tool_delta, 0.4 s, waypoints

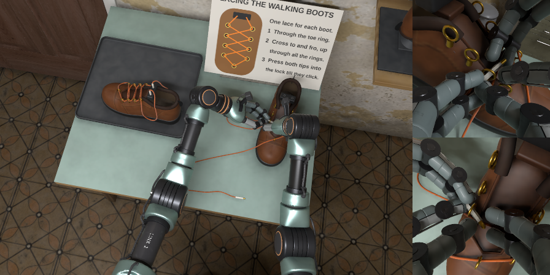R 233 1276 541, -15 90 40, 97 7 21, 8, tips 0 -13 145, 12 12 147, -12 12 146. L 200 1289 564, 84 54 -8, 4 -21 -98, 0, tips 0 2 146, 12 -6 147, -12 -2 147. Base. Camera 2144, 1 93 36, 100 -1 0

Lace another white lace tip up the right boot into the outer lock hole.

R501498501500500500493t500505500i500494499m500496500 L500500500500500500500t500495498i500504498m500504498 B500500500
